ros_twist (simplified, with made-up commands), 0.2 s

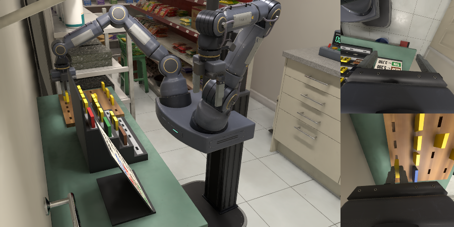R 537 -392 122, 0 0 -100, -99 10 0, 11. L 241 360 331, 0 0 -100, 0 100 0, 110. Base. Camera 788 1098 724, -44 -78 -45, -87 49 0

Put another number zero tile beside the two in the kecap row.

right_twist: {linear: {x: -0.098, y: 0.120, z: 0.110}, angular: {x: 0.00, y: 0.00, z: 0.00}}
right_gripper: {position: 0.000}
left_twist: {linear: {x: 0.000, y: 0.000, z: 0.000}, angular: {x: 0.00, y: 0.00, z: 0.00}}
left_gripper: {position: 0.110}
cmd_vel: {linear: {x: 0.000, y: 0.000}, angular: {z: 0.00}}
